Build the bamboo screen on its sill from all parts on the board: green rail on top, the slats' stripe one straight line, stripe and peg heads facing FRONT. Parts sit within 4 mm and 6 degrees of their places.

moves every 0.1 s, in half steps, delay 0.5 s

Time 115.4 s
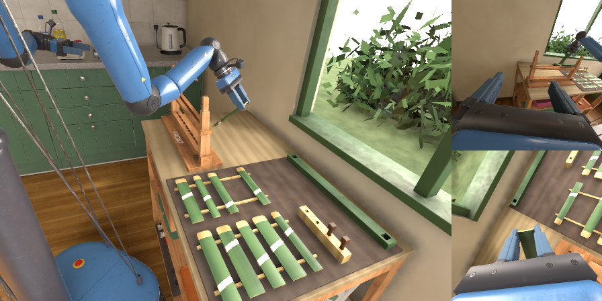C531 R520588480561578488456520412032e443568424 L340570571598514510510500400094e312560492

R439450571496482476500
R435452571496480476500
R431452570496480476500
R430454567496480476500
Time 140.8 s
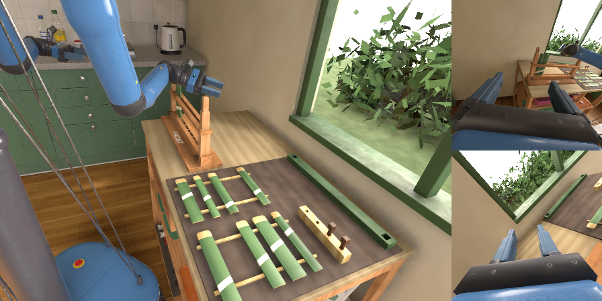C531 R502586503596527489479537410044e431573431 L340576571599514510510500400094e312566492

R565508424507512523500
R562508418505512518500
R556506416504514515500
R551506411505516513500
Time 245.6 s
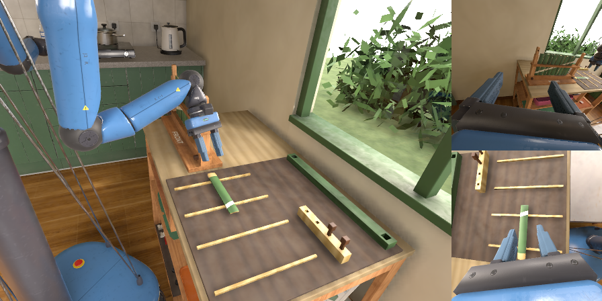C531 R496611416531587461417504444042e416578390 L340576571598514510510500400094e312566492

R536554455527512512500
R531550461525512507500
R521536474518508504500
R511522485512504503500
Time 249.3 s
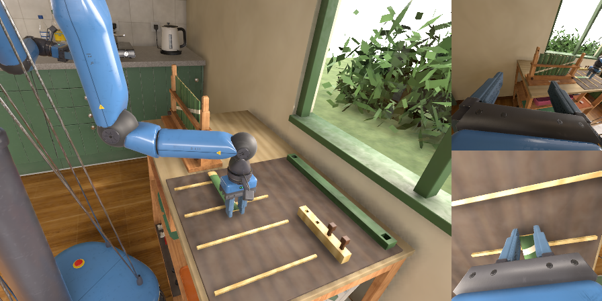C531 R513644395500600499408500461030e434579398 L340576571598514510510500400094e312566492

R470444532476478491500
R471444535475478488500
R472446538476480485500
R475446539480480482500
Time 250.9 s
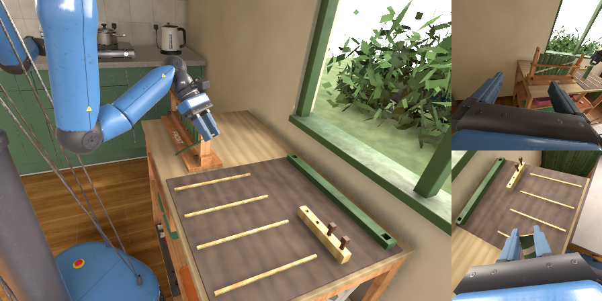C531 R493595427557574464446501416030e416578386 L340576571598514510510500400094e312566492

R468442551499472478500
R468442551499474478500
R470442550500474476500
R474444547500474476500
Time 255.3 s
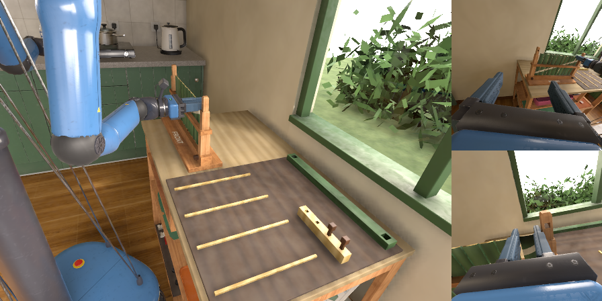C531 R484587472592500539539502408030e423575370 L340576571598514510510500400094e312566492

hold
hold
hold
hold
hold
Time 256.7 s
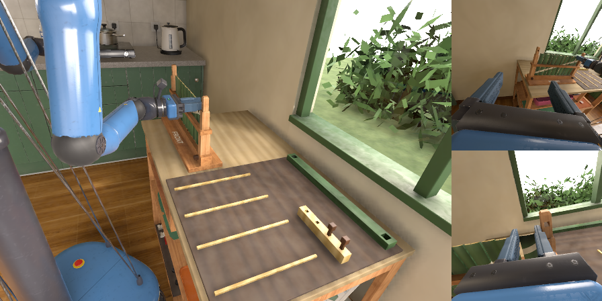C531 R482587471592500539539502408033e424575370 L340576571598514510510500400094e312566492

R501462512513502534500
R510462511514504533500
R522462510514506533500
R532464508515508531500
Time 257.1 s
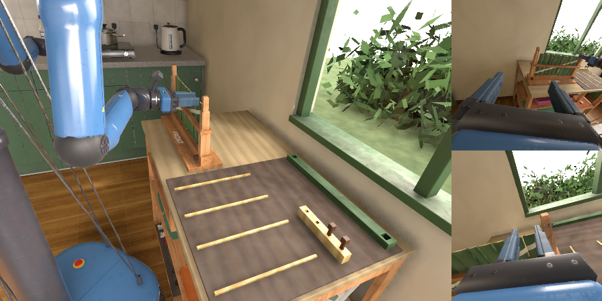C531 R477582471591510540539510409033e427574367 L340576571599514510510500400094e312566492

R543466507515512529500
R554470503515516529500
R564474499516518527500
R572480497514518526500
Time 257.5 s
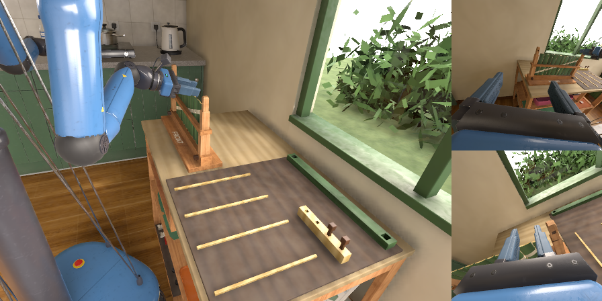C531 R478574473587530540532529410033e425575371 L340576571599514510510500400094e312566492

R578486494514520526500
R585488488514520526500
R589492483514520526500
R590496482513520526515
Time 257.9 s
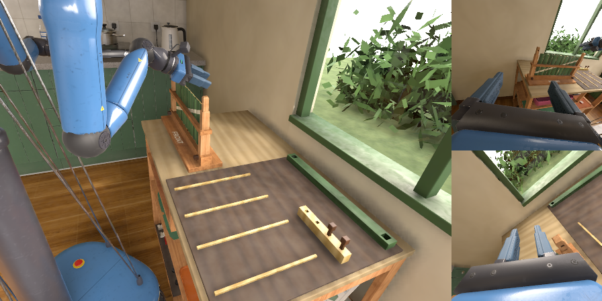C531 R489567474582544536515545412033e422578383 L340576571598514510510500400094e312566492

R591498478512518527500
R590500475513518530500
R589502473513516530500
R590502471511514529500
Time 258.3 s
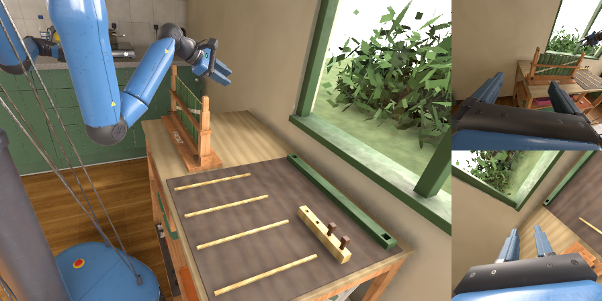C531 R507564472576557531492555417033e426579400 L340576571598514510510500400094e312566492

R589500468510514531500
R586500466510512531500
R584500466510510531500
R582498465511510534500
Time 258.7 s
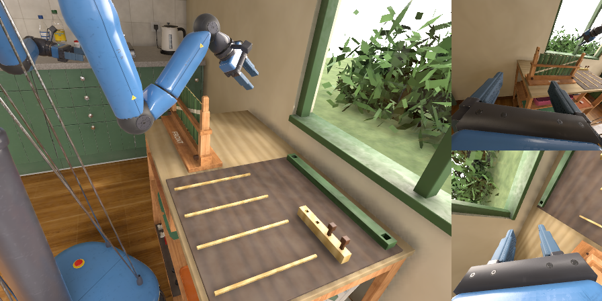C531 R527564468566570527468559426048e441577412 L340576571598514510510500400094e312566492

R580494464511508534500
R580492464512508532500
R579488466513508530500
R578486465513508530500
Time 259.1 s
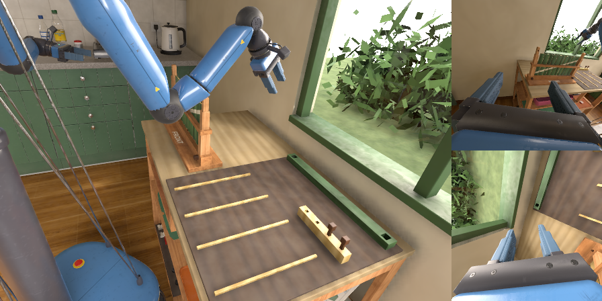C531 R547564460550582528447554434048e461570417 L340576571599514510510500400094e312566492

R577484467514510528500
R573484470514510526500
R566484471513510524500
R561484473511512520500
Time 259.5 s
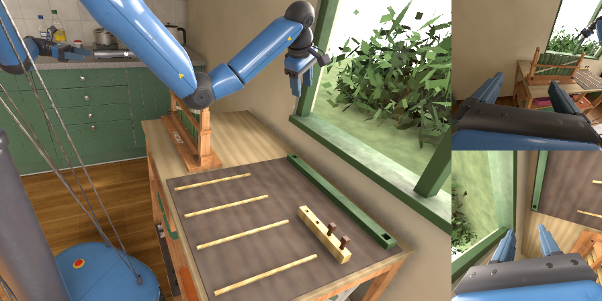C531 R566563453529590533430544443048e482557416 L340576571599514510510500400094e312566492

R550486477509512515500
R539488478508510512500
R525492485506508507500
R513496491503506503500
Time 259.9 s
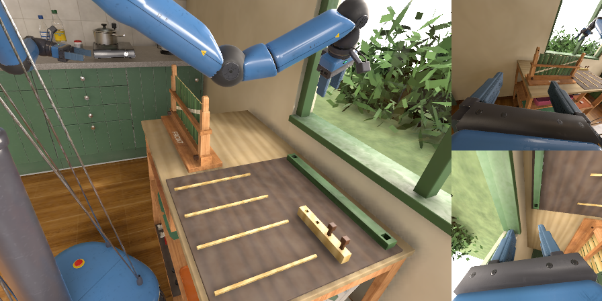C531 R582560445512590541418532452048e500539411 L340576571599514510510500400094e312566492

R506500496
hold
hold
hold
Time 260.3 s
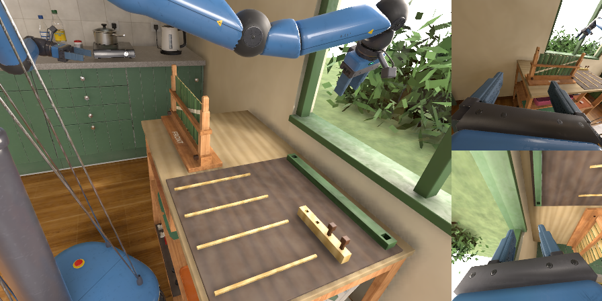C531 R593557440504588547411525461048e511520406 L340576571599514510510500400094e312566492

R500504500 L500504500
R500512500e500512500 L500512500e500512500
R498520499e500524500 L500520500e500524500
R500526500e500530500 L500526500e500530500
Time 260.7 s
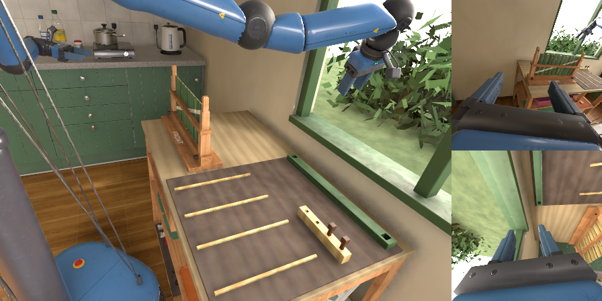C531 R594557439504588548410524463048e512515405 L340576571598514510510500400094e312566492

R500532500e500534500 L500532500e500536500
R500542500e500540500 L500540500e500540500
R500548500e500544500 L498548499e500542500
R500550500e500544500 L498550499e500542500
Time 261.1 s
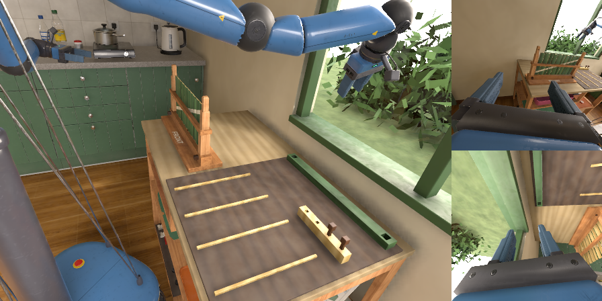C531 R594559439504588547410524463048e512517405 L340578571598514510510500400094e312567492

R500548500e500544500 L500546500e500542500
R500544500e500542500 L500544500e500542500
R500540500e500542500 L500542500e500542500
R498540499e500542500 L500542500e500542500
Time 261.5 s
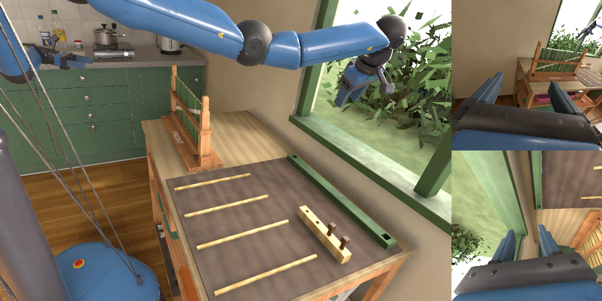C531 R594567439504588547410524463048e512524405 L340586571598514510510500400094e312575492

R498536499e500540500 L500538500e500540500
R500538500e500540500 L500538500e500540500
R500542500e500540500 L498540499e500542500
R500540500e500540500 L498540499e500542500
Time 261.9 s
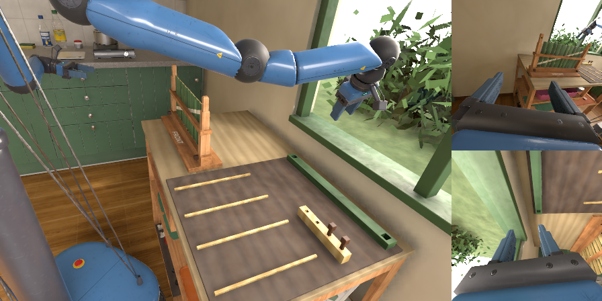C531 R594578439504588547410524463048e512534405 L340597571599514510510500400094e312584492

R500540500e500540500 L500540500e500542500
R500540500e500540500 L501540498e500542500
R498542499e500542500 L501542498e500540500
R500538500e500540500 L500540500e500538500
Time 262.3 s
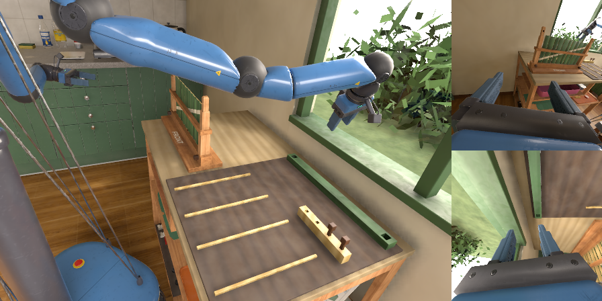C531 R594587439504588547410524463048e512544405 L340606571598514510510500400094e312594492

R500536500e500538500 L500536500e500538500
R500536500e500538500 L500534500e500538500
R500536500e500538500 L500536500e500538500
R500538500e500538500 L500538500e500540500
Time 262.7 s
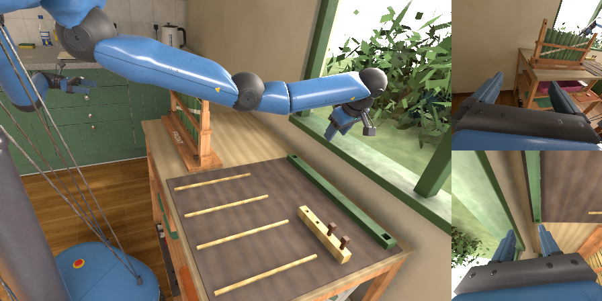C531 R594596439504588547410524463048e512553405 L340615571599514509510500400094e312603492

R498540499e500540500 L498540499e500540500
R498540499e500540500 L498540499e500540500
R501538498e500538500 L500538500e500540500
R501538498e500538500 L500538500e500540500
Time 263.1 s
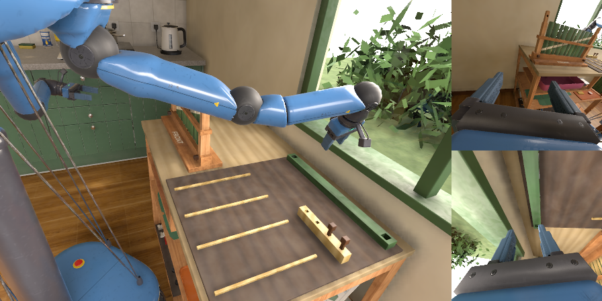C531 R594605439504588547410524463048e512562405 L340624571598514510510500400094e312612492

R500536500e500538500 L500536500e500540500
R500538500e500540500 L500538500e500540500
R500538500e500540500 L500540500e500540500
R500540500e500540500 L500540500e500540500
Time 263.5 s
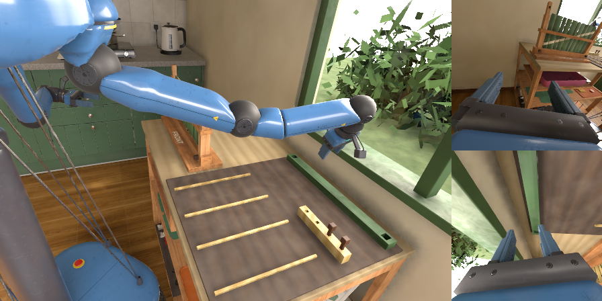C531 R594614439504588547410524463048e512570405 L340633571598514510510500400094e312620492

R500538500e500540500 L500538500e500540500
R500530500e500538500 L500532500e500540500
R500522500e500532500 L500522500e500536500
R498514499e500520500 L498514499e500522500
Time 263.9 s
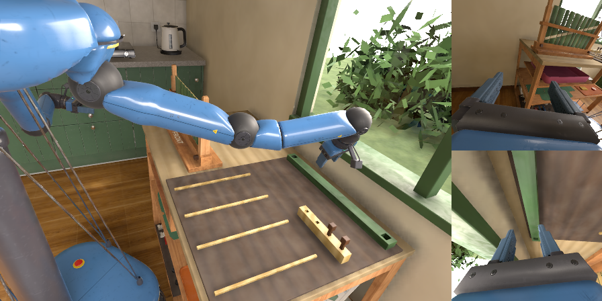C531 R594623439504588547410524463048e512579405 L340642571598514510510500400094e312629492

R498506499 L498508499e500508500
hold
hold
R500502500
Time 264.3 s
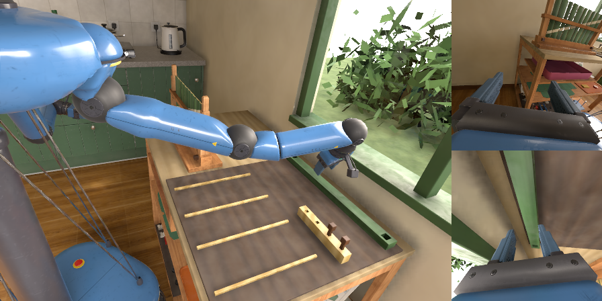C531 R594630439504588547410524463048e512588405 L340650571598514510510500400094e312638492

hold
hold
R500506500
R500516500
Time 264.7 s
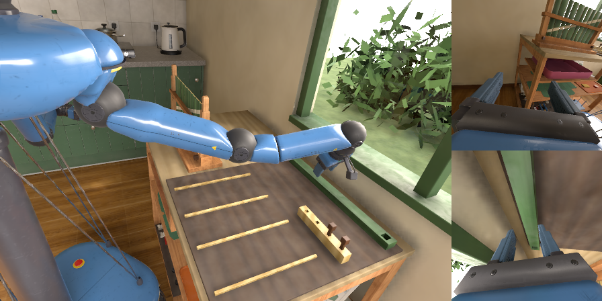C531 R594631439504588547410524463048e512591405 L340651571599514510510500400094e312641492

R500528500
R500538500
R500538500
R502532501
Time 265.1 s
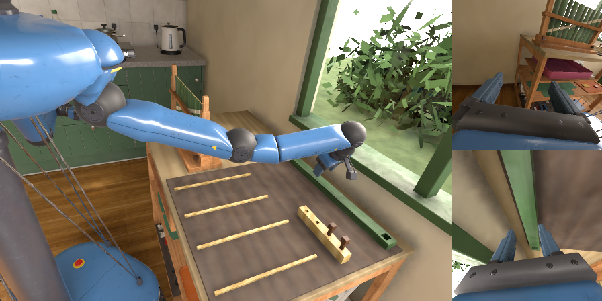C531 R594632439504588547410524463048e512591405 L340651571598514510510500400094e312641492

R500522500
R500514500
R501508498
hold
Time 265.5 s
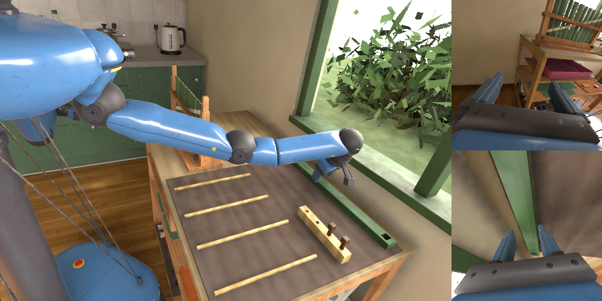C531 R594639439504588547410524463048e512592405 L340651571598514510510500400094e312641492

hold
R500500500500500500460
R500500500500500500460
R500498500500500500460
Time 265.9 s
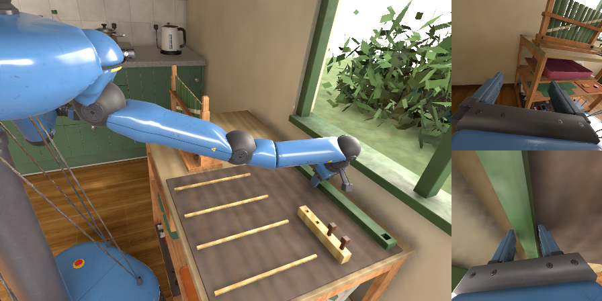C531 R594643439504588547410524463048e512592405 L340651571598514510510500400094e312641492

hold
R500500500500500500460
R500504500500500500490
R502510501500500500490
R502510501500500500490
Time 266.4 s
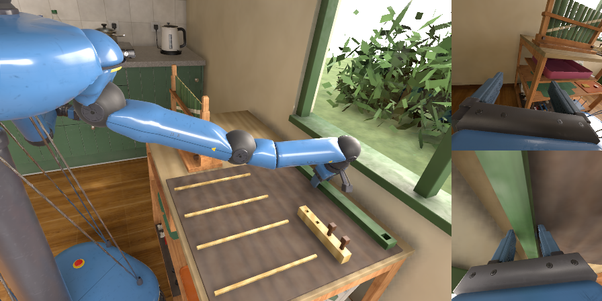C531 R594643439504588547410524463048e512592405 L340651571598514510510500400094e312641492

R502510501500500500490
hold
hold
hold
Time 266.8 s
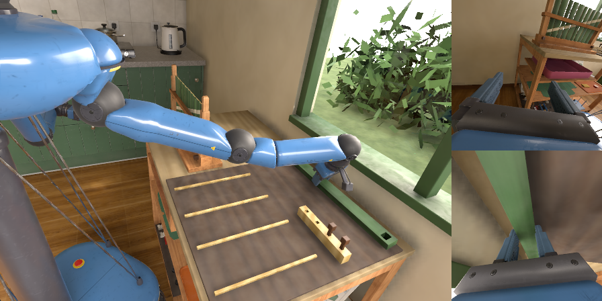C531 R594642439504588547410524463035e512592405 L339651571599514510510500400094e312641492

hold
L503498499
R502504501 L503494499
R502498501e497496501 L502486501e500488500
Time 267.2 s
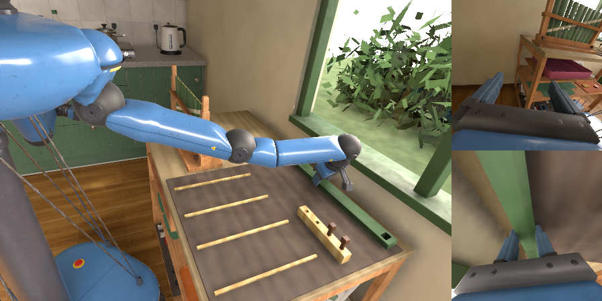C531 R594642439504588547410524463035e512591405 L339651571599514510510500400094e312641492

R502486501e497482501 L502478501e500476500
R500472500e500472500 L500472500e500468500
R498460499e500466500 L498468499e500464500
R498454499e500462500 L498460499e500460500
R500450500e500460500 L498454499e500460500
R500448500e500460500 L500450500e500460500
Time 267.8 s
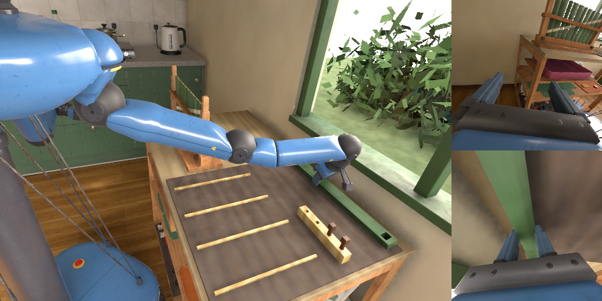C531 R594642439504588547410524463035e512591405 L340649571598514510510500400094e312641492

R500454500e500460500 L500456500e500460500
R501456498e500460500 L498458499e500460500
R499460497e500462500 L498464499e500462500
R498460499e500464500 L500464500e500462500
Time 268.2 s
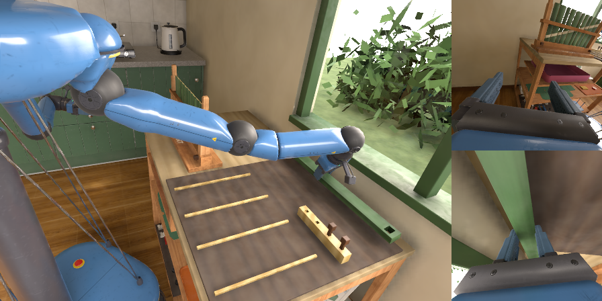C531 R594634439504588548410524463035e512584405 L340642571598514510510500400094e312633492

R500460500e500464500 L500460500e500462500
R500458500e500462500 L498460499e500462500
R500460500e500462500 L498464499e500460500
R498458499e500462500 L500462500e500460500
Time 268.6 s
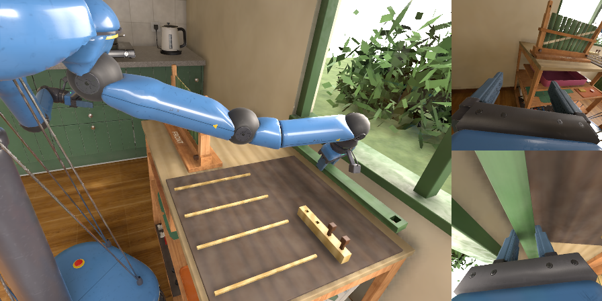C531 R594624439504588548410524463035e512575405 L340631571598514510510500400094e312624492

R498458499e500462500 L500460500e500460500
R501460498e500460500 L498462499e500460500
R501462498e500460500 L498462499e500460500
R500458500e500462500 L500458500e500460500
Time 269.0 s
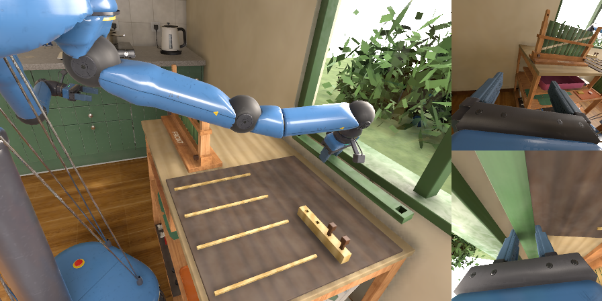C531 R594616439504588548410524463035e512566405 L340623571598514510510500400094e312615492

R498458499e499462502 L500460500e500460500
R498458499e500462500 L498462499e500460500
R500456500e500460500 L498460499e500460500
R500458500e500460500 L500460500e500460500
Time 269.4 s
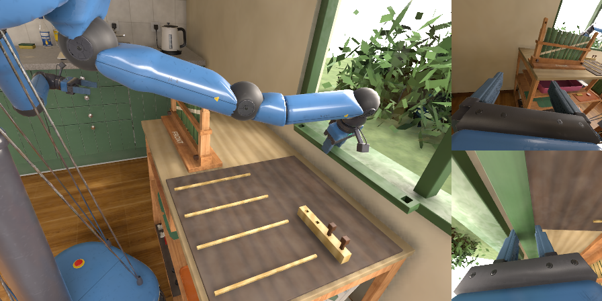C531 R594607439504588548410524463035e512557405 L340614571598514510510500400094e312606492

R500460500e500460500 L500462500e500460500
R498460499e500462500 L498460499e500460500
R501456498e500462500 L498458499e500460500
R501458498e500462500 L498460499e500462500
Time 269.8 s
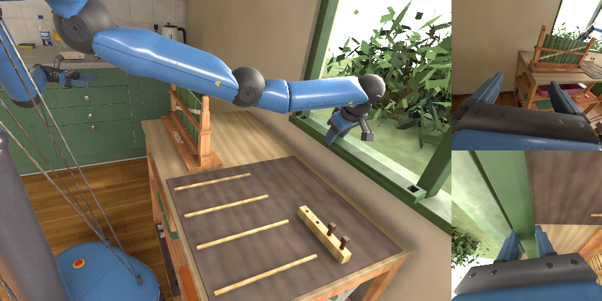C531 R594598439504588548410524463035e512548405 L340605571598514510510500400094e312597492

R498460499e500464500 L500462500e500462500
R498460499e500462500 L500462500e500460500
R500458500e500460500 L500460500e500460500
R500460500e500462500 L498462499e500462500
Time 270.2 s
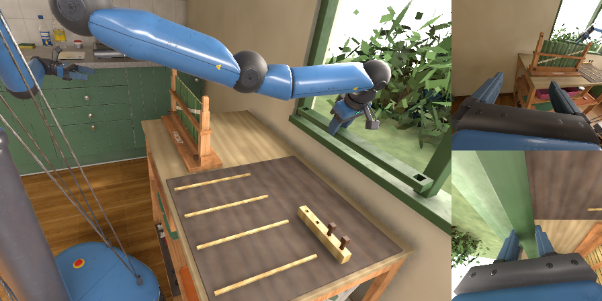C531 R594589439504588548410524463035e512539405 L340596571598514510510500400094e312589492

R500460500e500464500 L498462499e500462500
R498460499e500464500 L498462499e500462500
R498460499e500462500 L500462500e500460500
R501460498e500460500 L500462500e500460500
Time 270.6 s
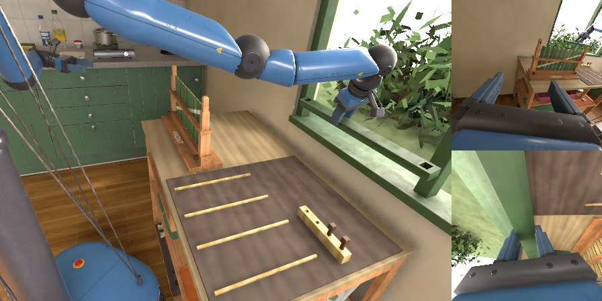C531 R594580439504588548410524463035e512531405 L340588571598514510510500400094e312580492

R501462498e500462500 L498464499e500462500
R500468500e500464500 L498470499e500462500
R498476499e500470500 L498478499e500468500
R498484499e500482500 L500486500e500480500
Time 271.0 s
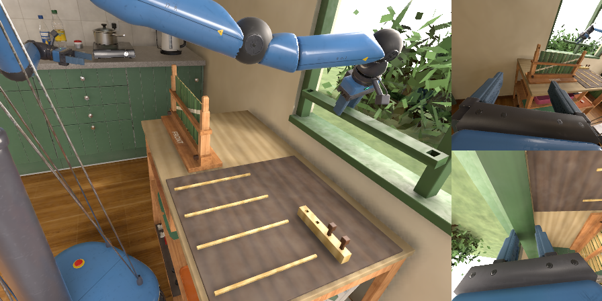C531 R594572439504588548410524463035e512522405 L340579571598514510510500400094e312571492

L500492500
R500496500
hold
hold
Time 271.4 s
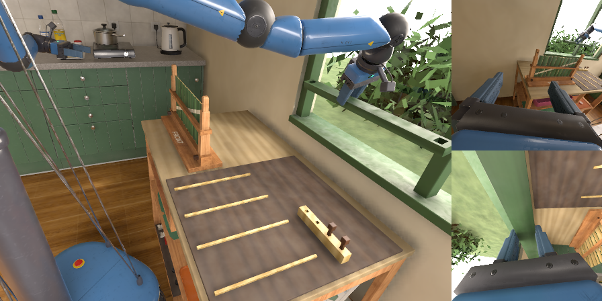C531 R594564439504588548410524463035e512513405 L340572571598514510510500400094e312563492

hold
R491496509
R481496522499500502500
R464500541500498504500
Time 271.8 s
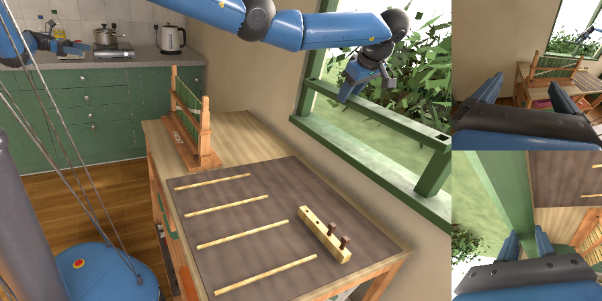C531 R594563439504588548410524463035e512511405 L340570571598514510510500400094e312560492

R448498556499498506500
R433500566501498507500
R425500569501498507500
R420498569
R420496569500498504500
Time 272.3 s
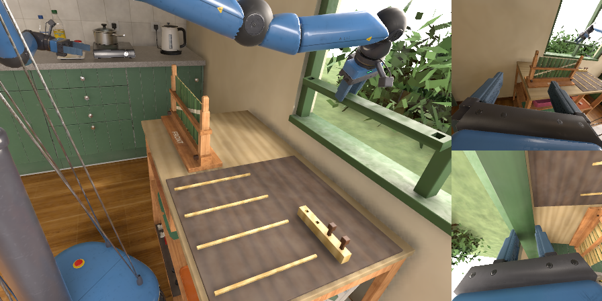C531 R592562442503588547410523463035e510515407 L340570571598514510510500400094e312560492

R420498569502500505500
R420498569
R419496566
R417494566502500501500
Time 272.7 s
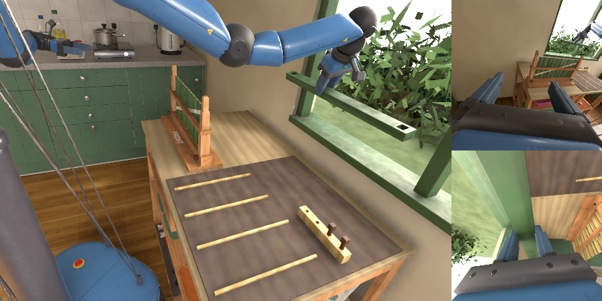C531 R578563456499588548409519462035e502529413 L340570572598515510510500400094e312560492

R418494564
R418494564502500501500
R417492561502502501500
R416492558
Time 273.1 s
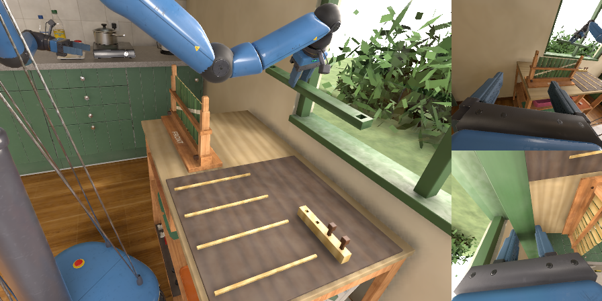C531 R561563471497587548409517463035e492541420 L340570571598514510510500400094e312560492

R414492558501502503500
R413492557
R412492554502502501500
R411492552
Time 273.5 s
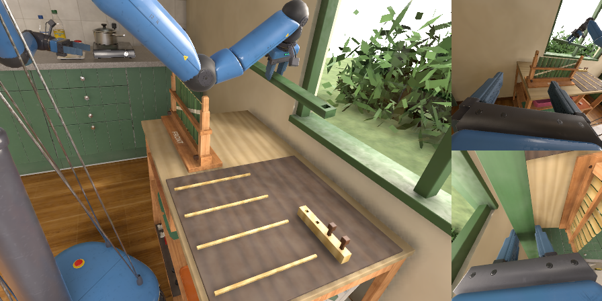C531 R542562486497587549408517464035e481549426 L340570571598514510510500400094e312560492

R410494549501500503500
R408494548500500504500
R407496545498502504500
R407500541498502504500
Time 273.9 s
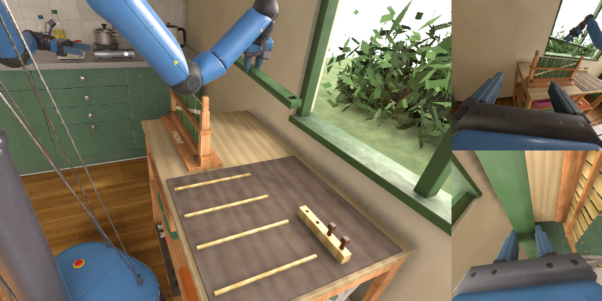C531 R523561499497586550407516466035e471554431 L340570571598514510510500400094e312560492

R406504538498498505500
R404508537495498506500
R403514535493496506500
R405522529492494507500
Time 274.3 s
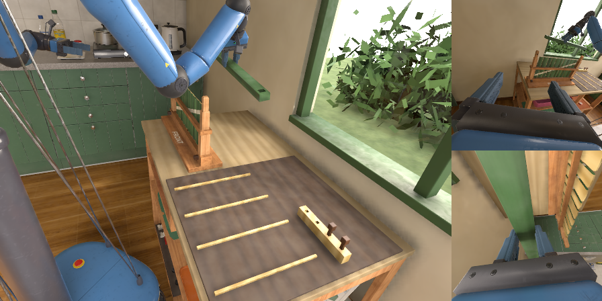C531 R503560510496586551407515468035e461558435 L340570571598514510510500400094e312560492

R414528525490494508500
R427530520488492508500
R448524514490492507500
R468516507494496504500
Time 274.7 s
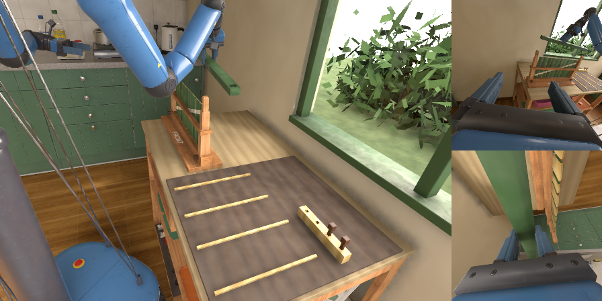C531 R482561520494587549406511468035e452560439 L340570571598514510510500400094e312560492

R487506500497498503500
R496500498
hold
hold
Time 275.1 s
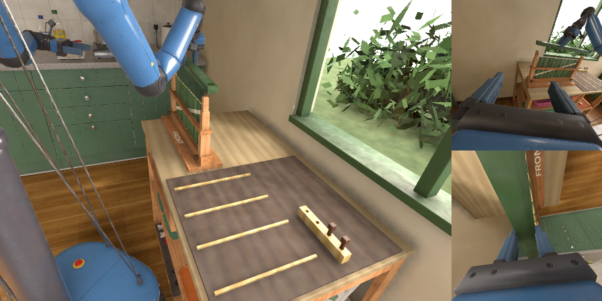C531 R462567526487590542407503463035e444560441 L340570571598514510510500400094e312560492

hold
hold
hold
R501496498
